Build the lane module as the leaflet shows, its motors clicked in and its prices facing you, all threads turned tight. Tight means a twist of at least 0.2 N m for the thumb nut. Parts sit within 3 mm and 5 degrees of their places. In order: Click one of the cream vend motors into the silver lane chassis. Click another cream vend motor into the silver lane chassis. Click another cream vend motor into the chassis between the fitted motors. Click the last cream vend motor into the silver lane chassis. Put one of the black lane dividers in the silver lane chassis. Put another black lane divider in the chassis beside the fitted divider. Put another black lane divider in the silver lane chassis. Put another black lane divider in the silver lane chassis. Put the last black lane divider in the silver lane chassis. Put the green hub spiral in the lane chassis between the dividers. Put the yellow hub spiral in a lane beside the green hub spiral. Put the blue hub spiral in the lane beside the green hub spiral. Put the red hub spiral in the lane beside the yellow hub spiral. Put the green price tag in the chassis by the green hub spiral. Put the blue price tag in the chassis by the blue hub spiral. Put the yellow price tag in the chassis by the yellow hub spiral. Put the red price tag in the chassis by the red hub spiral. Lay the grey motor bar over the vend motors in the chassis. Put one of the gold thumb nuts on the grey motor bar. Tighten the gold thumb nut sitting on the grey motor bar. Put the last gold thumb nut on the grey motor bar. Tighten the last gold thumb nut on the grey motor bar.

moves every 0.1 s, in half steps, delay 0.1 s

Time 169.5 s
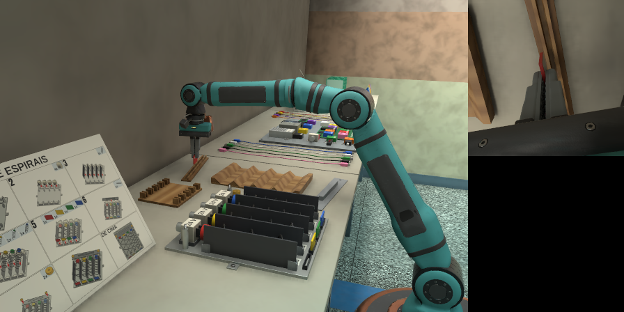C515 R465598625500600500401500517003

R556456383
R557466381498504499500
R557468381
R558468379500504500500
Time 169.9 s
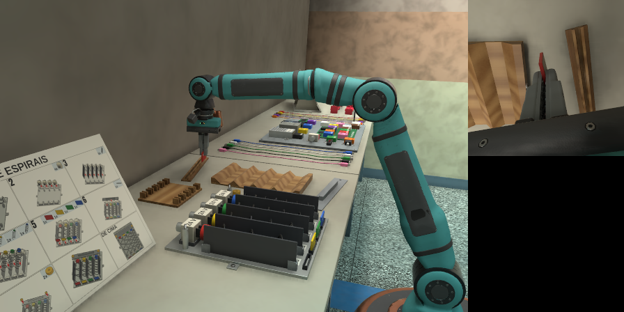C515 R474590605500600500402500519003

R559468382
R560470380500504500500
R560470380
R558470379500504500500
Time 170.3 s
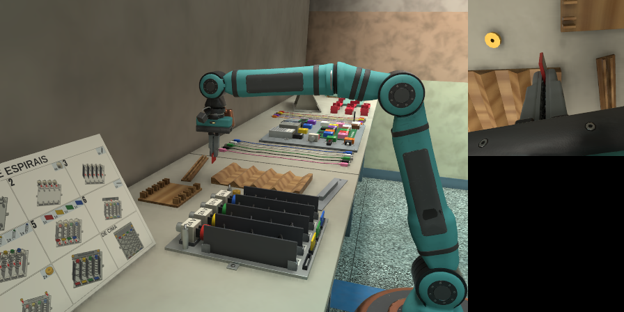C515 R482586587499600501402499521003

R557468381498504499500
R557468381498504499500
R559468382498504499500
R559470382
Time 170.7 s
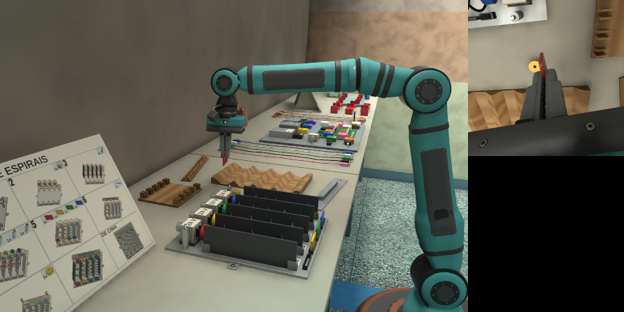C515 R492581566499600501403499523003

R559470382500504500500
R557470381500504500500
R557472381498504499500
R557474381498504499500
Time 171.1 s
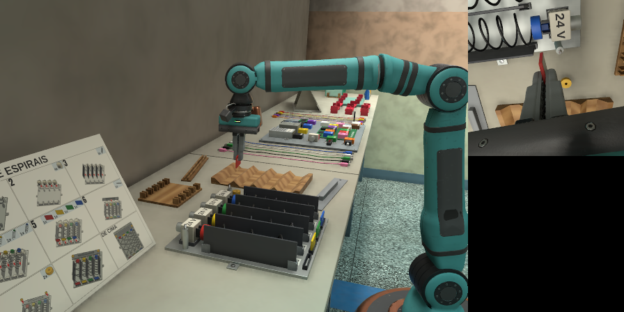C515 R502576545499600501403499526003

R559476382498504499500
R560478380498504499500
R560482380498504499500
R560486380498504499500
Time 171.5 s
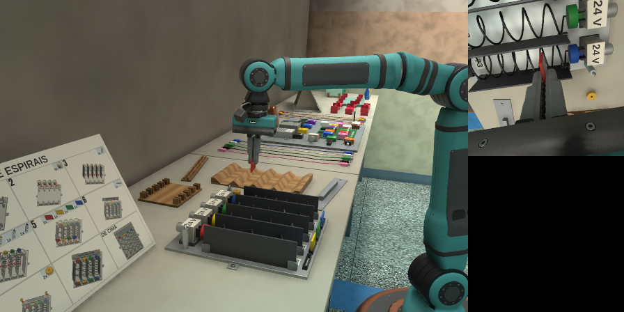C515 R512572521500600501404500528003

R558490379
R560494380500504500500
R558502379
R560510380498504499500
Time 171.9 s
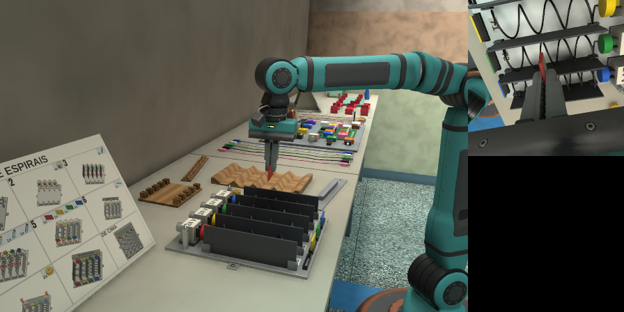C515 R522571500500600501405499531003

R559520382498504499500
R558530385
R553546390498504499500
R549564397
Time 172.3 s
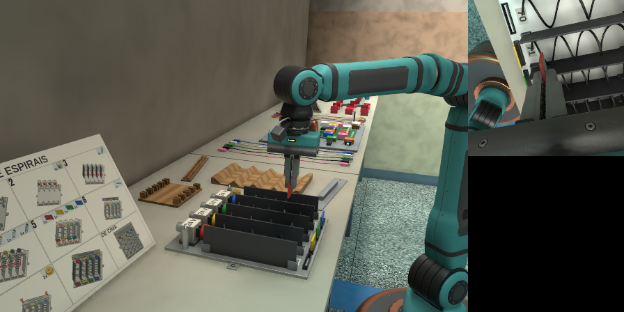C515 R532575480500600501406499533003

R543584412
R535602430498502499500
R523606453
R515598474
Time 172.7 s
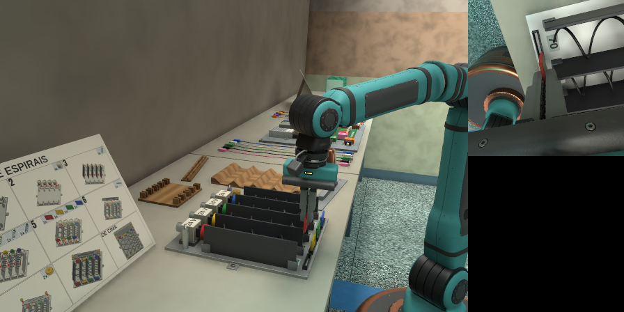C515 R539590465500600501406500534003

R507572488499502502500
R503540497
hold
hold
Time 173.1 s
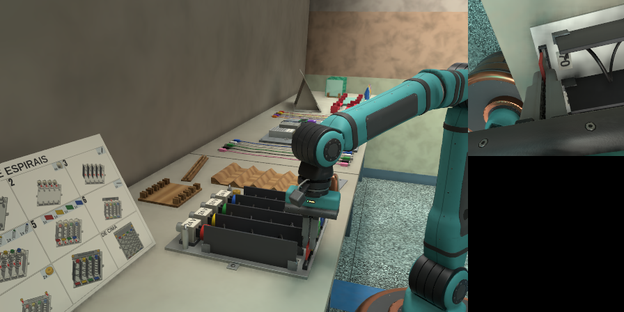C515 R540602462500600501406500535003

hold
hold
hold
R503498503
R502498505
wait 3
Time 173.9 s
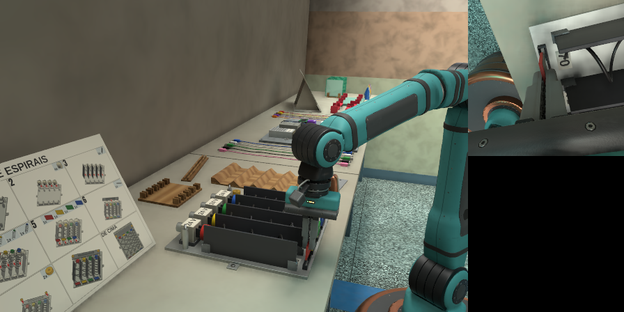C515 R540602462500600501406499535003

R501504503
R501514503
R501520503498500499500
R502522501
R502520501
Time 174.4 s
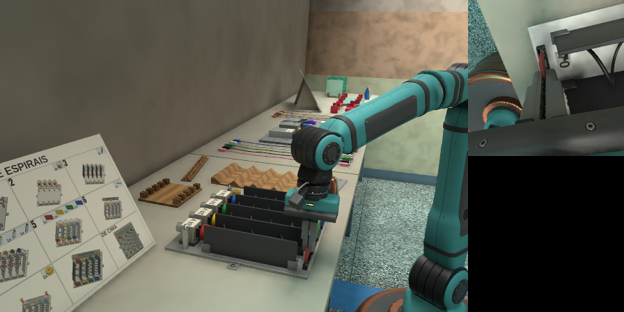C515 R539604463500600500406500535003

R502518501
hold
hold
hold
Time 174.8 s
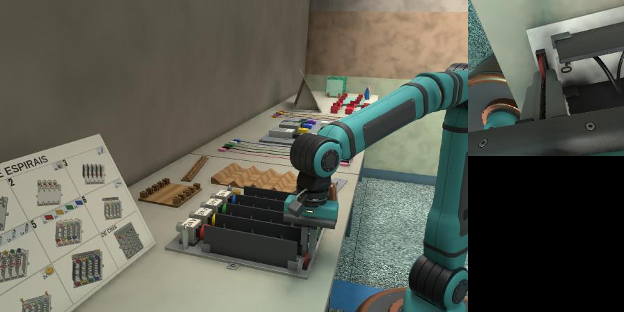C515 R539608463500600500406500535003

R504500502500500500513
hold
hold
R501498503
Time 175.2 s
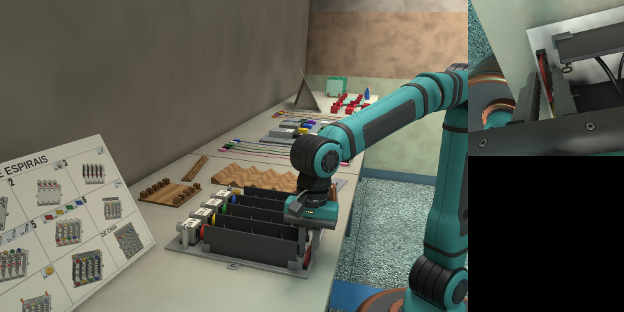C515 R540608463500600500406500535016

R501480503500498500500
R502448505503492499500
R510414519504480500500
R519394544507466499500
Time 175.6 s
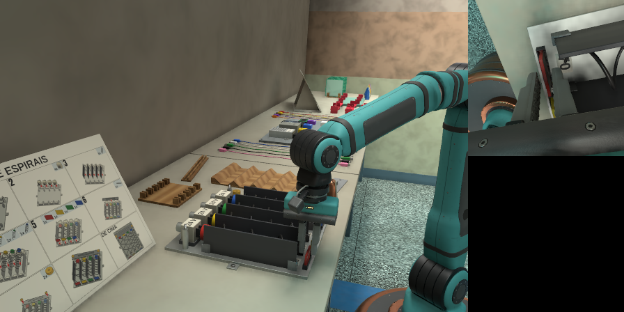C515 R539606463500600500406500534016

R530398575509454499500
R538414602512446498500
R544440620513442499500
R547460629513440501500
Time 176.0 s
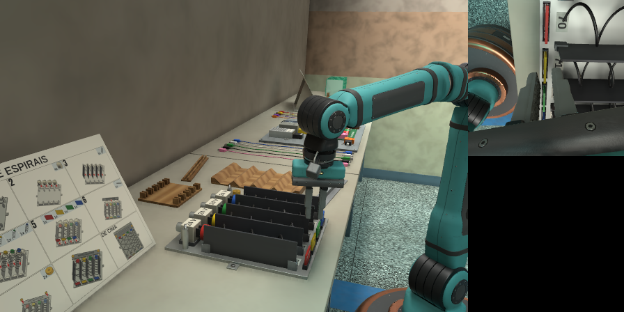C515 R545587476500600506400500506016

R550474633514436503500
R551484635514434503500
R550492637516432504500
R546500635515430506500
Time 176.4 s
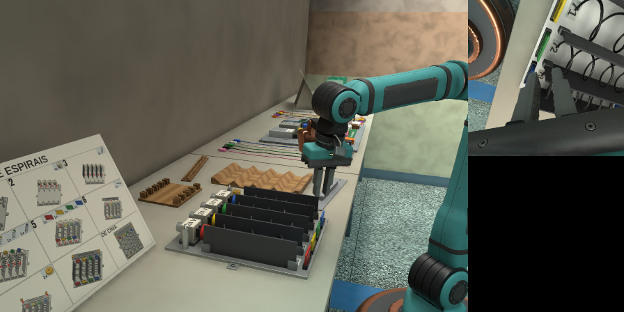C515 R553583498495599513405500468016

R546504635515426510500
R545508633514424512500
R546510631514426512517
R543512623512428513500
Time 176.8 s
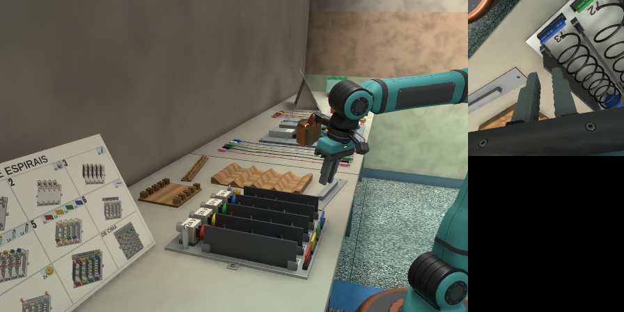C515 R561584521484597516428500431016

R539512615510432513500
R536510601507438514500
R532508591505444513500
R529508583504450512500
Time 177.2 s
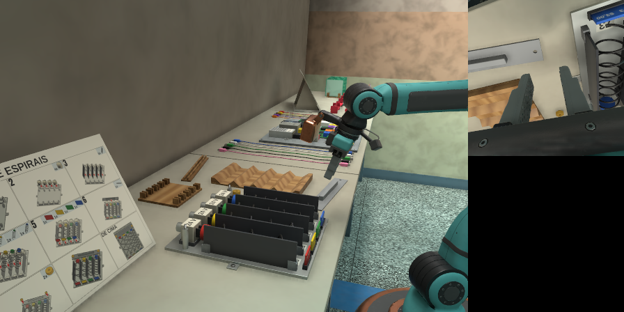C515 R568586540471595512461500408033

R527508578504454510500
R527508571504458510500
R524506568503458510500
R525506566501460509500
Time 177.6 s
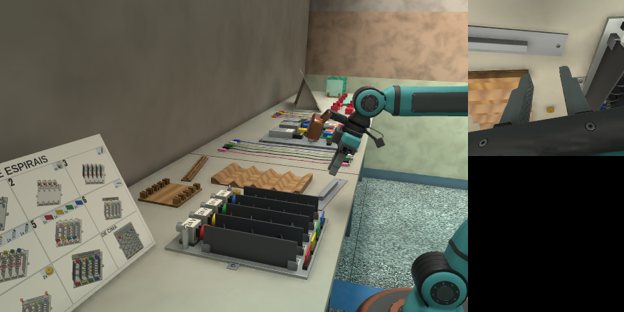C515 R573587554463593504488500401033

R524506568501460509500
R525506566501460509500
R525506566501460509500
R526506569499460508500
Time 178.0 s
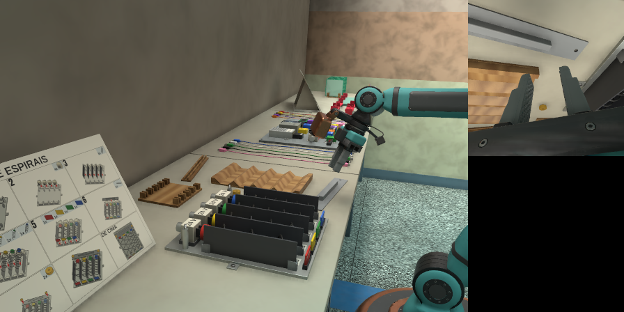C515 R577589565458591494513500401033

R529506572499458508500
R530506575499458508500
R532508580499454508500
R537510589497452507500
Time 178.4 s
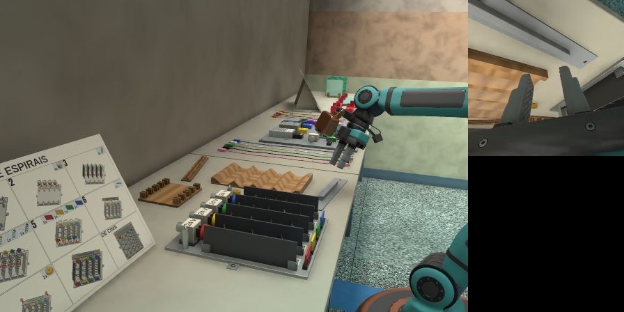C515 R582590575456588484534500406033

R542512599495448507500
R548512610493444508500
R551512618493442508500
R553514623491442507500
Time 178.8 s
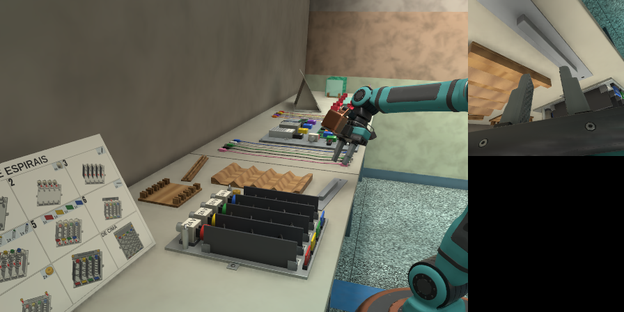C515 R590592594459585467564501423033

R553518619491446505500
R546526603492454503500
R537528578495464502500
R523522544
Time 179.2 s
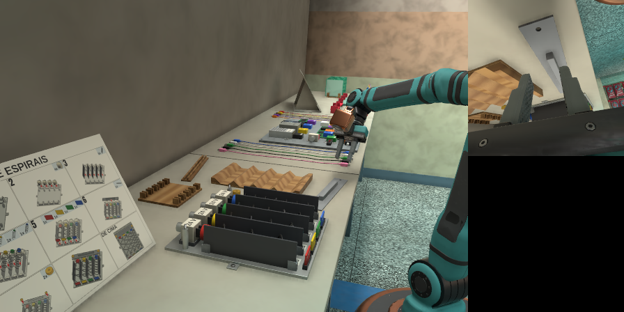C515 R598595614467581451584501446033

R511510520499490497500
hold
hold
R501498498500500500500
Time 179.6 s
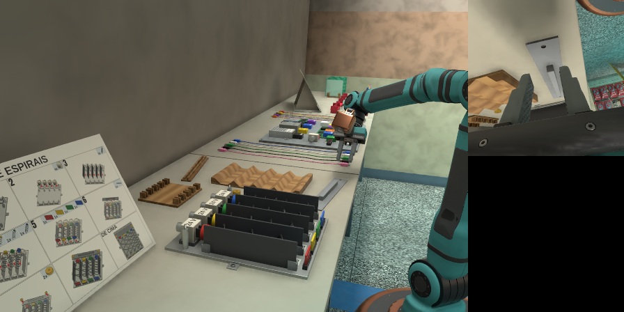C515 R600597618471581448587500451033

R497498490
R483498467
R469502438
R456518413
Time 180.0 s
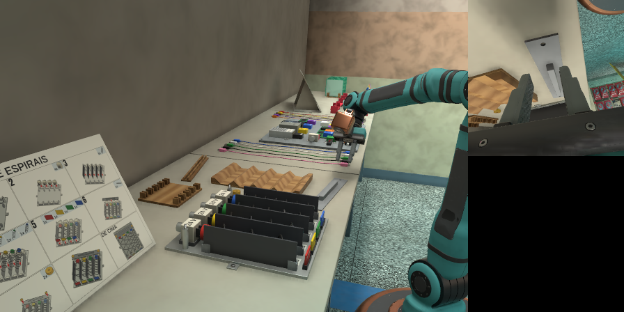C515 R599597616471581448587500451033

R452538405
R457556415
R466564434
R478556454
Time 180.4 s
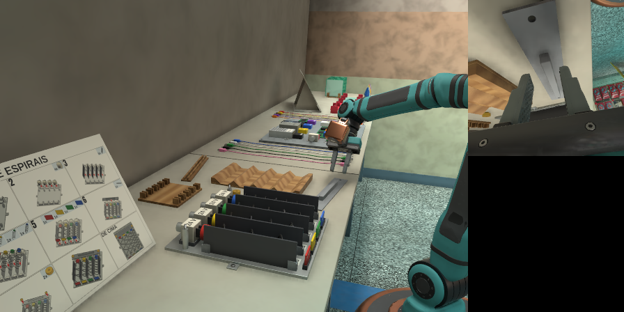C515 R591603602472581448587500452033

R486542471
R493522484
hold
hold
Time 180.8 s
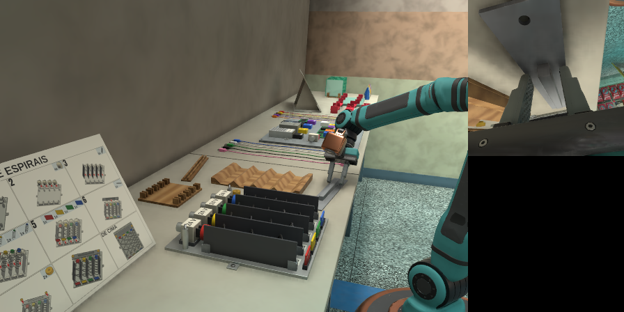C515 R588612596471581448587500451033

hold
R501498498
hold
R500498496
hold
R502498496
hold
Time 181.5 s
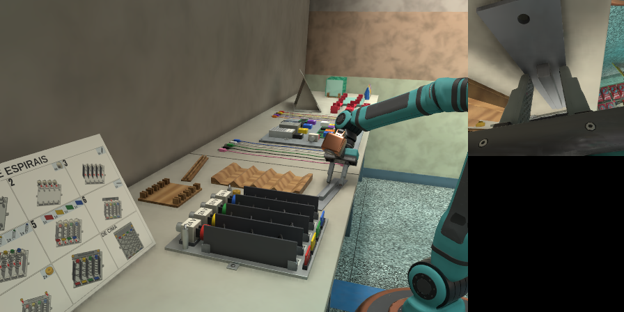C515 R587612595471581448587500451033

hold
hold
R501498498500500500467
hold
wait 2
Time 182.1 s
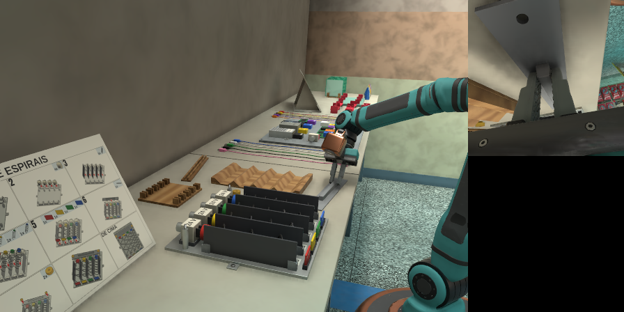C515 R588612595471581448587500451013

R503492499502500501500
R500464500503500499500
R496432505508500497500
R479404520516500493500
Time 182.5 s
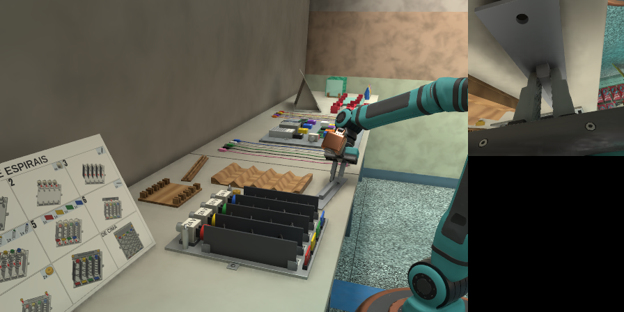C515 R587609595472581449587500451013

R463394537523500490500
R444394553531500489500
R436398562536500486500
R430402565540500486500
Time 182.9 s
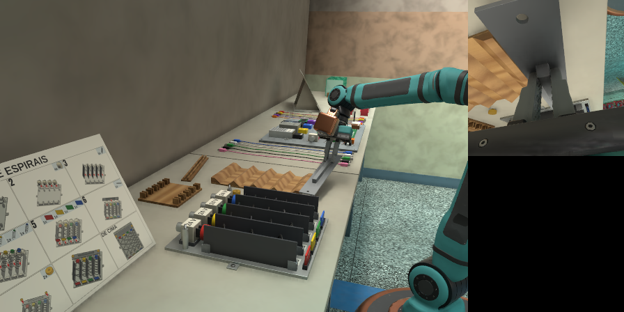C515 R581592602478590462587501452013

R429404568543498485500
R428406570545498486500
R428406570547498485500
R428406570547498485500
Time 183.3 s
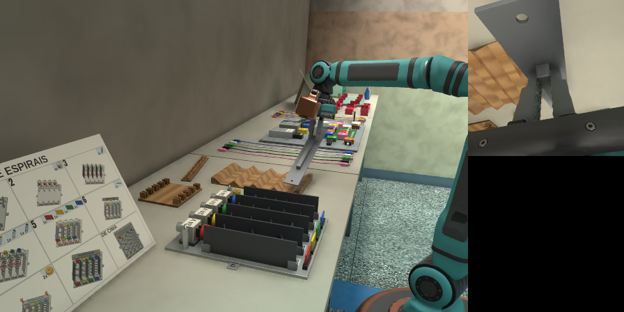C515 R568575614487598486588505453013

R426404569547496485500
R426404571547496487500
R427404572547496487500
R428402570547496487500
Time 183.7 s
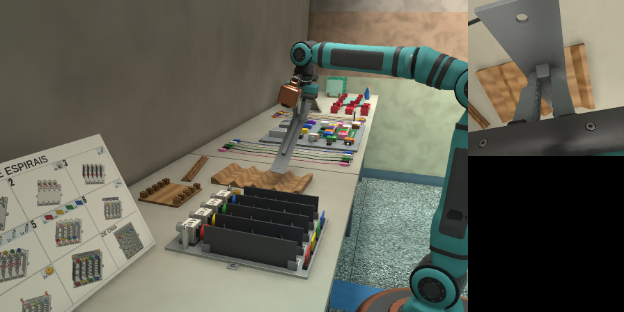C515 R557561626496599511590508456013

R426402569544496488500
R425402567540494486500
R428406566537494489500
R435426560530496491500
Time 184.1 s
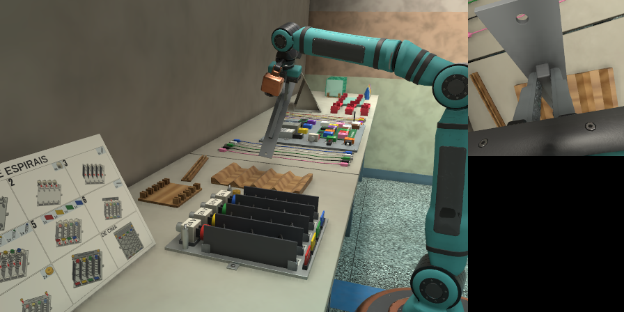C515 R543542640505592539592511462013

R448448548524498495500
R469472528515498495500
R487486512
hold
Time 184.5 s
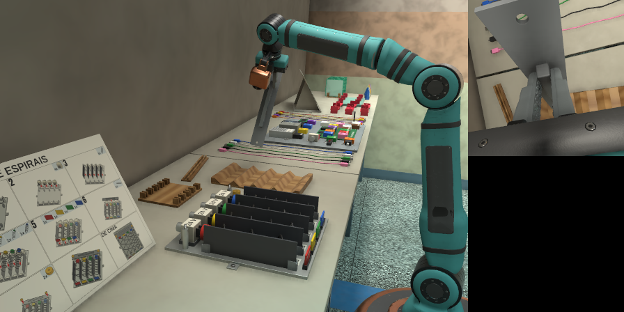C515 R534534648508586550593512465013

hold
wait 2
B501504500
B503511500
B506520500
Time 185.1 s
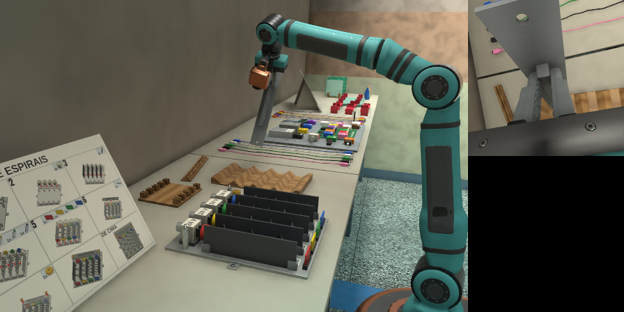C515 R534534648508586551593512465013

B508527500
B510534500
B512541500
B514548500
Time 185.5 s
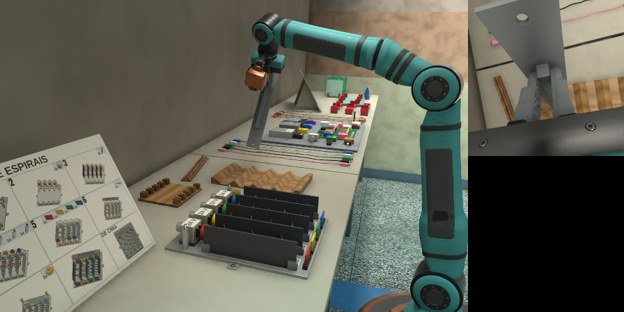C515 R530534640508586551593512465013

B516554501
B518559501
B519563501
B520567500
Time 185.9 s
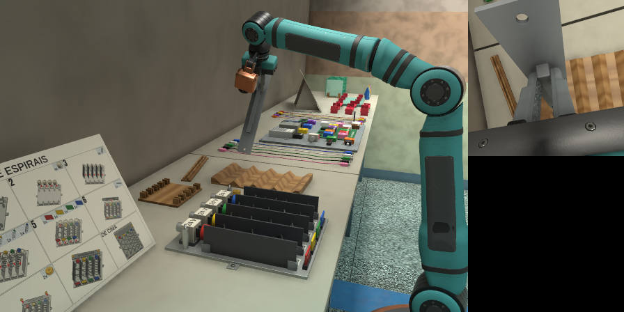C515 R520534618508586551593512465013

B521570500
R503496497 B522573500
B522574501
B522575501
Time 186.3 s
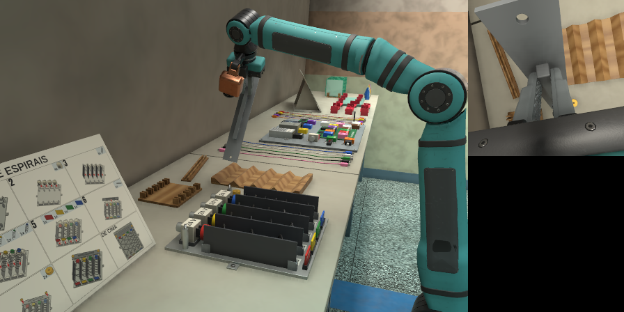C515 R509534596508586551593512465013

B522574501
B521573500
B521570500
B520568500
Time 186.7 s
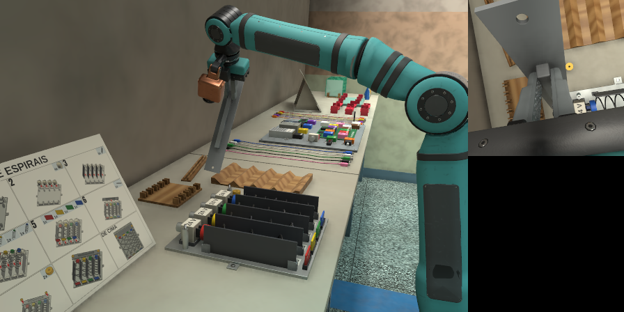C515 R494534564508586551593512465013

B519564501
B518560501
B516554501
B515549500
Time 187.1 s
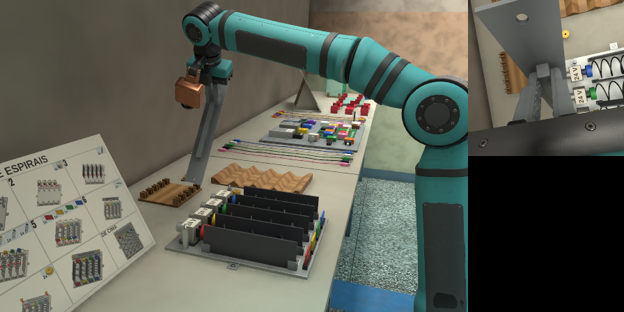C515 R482534538508586551593512466013

B512542500
B511536500
B508528500
B506521500
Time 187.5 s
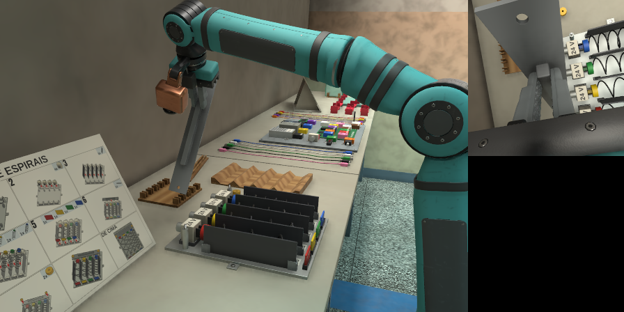C515 R475534523508586551593512466013

B504513500
R502496501499500502500
R502498501
hold
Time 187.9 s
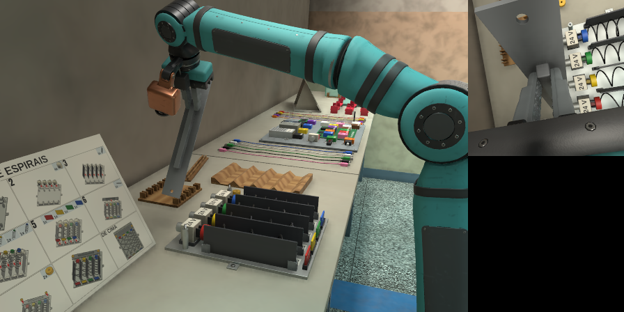C515 R471534516508586551593512466013

hold
hold
R480506518
R458518544499500502500
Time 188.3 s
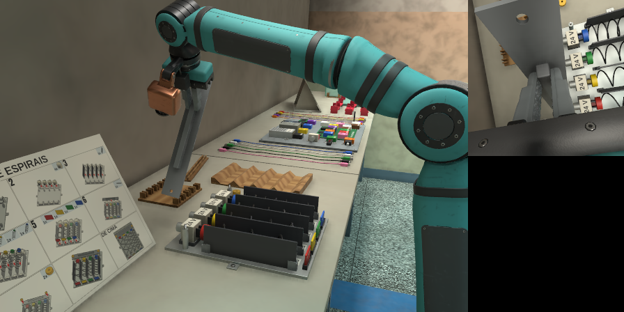C515 R471534516507586551593512466013

R432532567499502502500
R418538579501502503500
R409538580
R406536578
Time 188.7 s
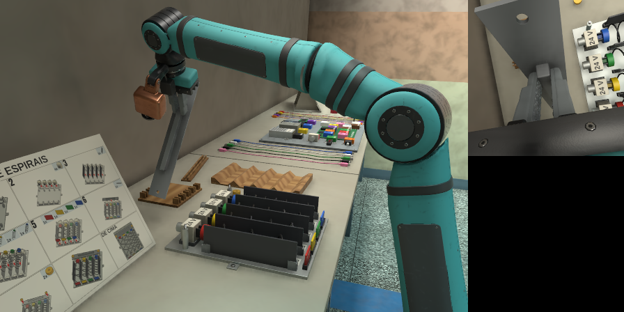C515 R460540528507586550593513464013

R402536577
R403536575
R400536571
R397534562
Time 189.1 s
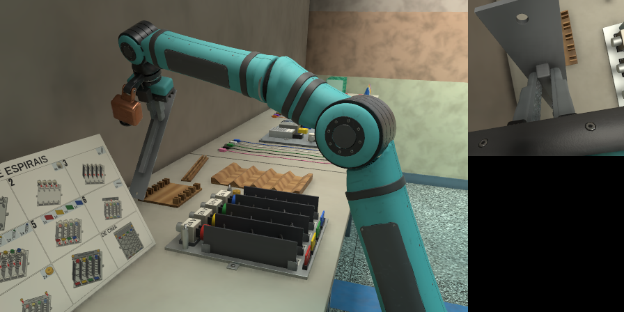C515 R443547542507586550593513465013

R398530538
R402524512502502501500
R411516485
R417512464499504502500
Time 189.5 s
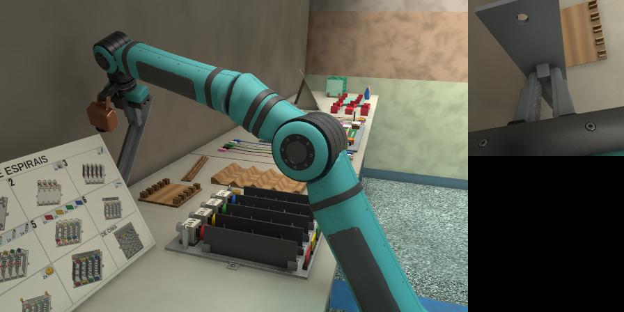C515 R425552549507586551592514464013

R433508442
R447504424500504500500
R460500412
R464498408
